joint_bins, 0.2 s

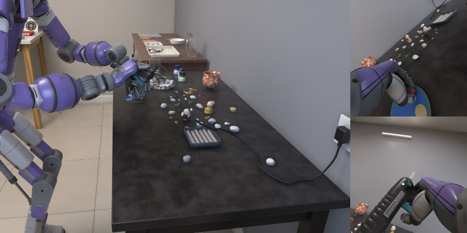R joints 21 46 -29 116 -91 -23 141, 505 -152 187, 79 43 -44, 50 -2 87, 26, tips 15 18 124, 22 62 124, 5 57 124, -13 67 121. L joints 45 27 -40 103 16 -67 29, 505 95 20, 0 0 -100, -97 26 0, 18, tips 16 -23 125, 24 -55 126, 7 -58 126, -10 -43 56. Torso joints 437. Base. Camera 401 -1267 506, 18 90 -39, 98 -18 3

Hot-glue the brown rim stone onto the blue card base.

128 128 128 128 128 128 128 29 128 128 128 128 128 128 128 128 128 128 128 128 128 128 128 128 128 128 128 55 128 130 128 128 126 128 128 126 128 128 128 128 128 128 128 128
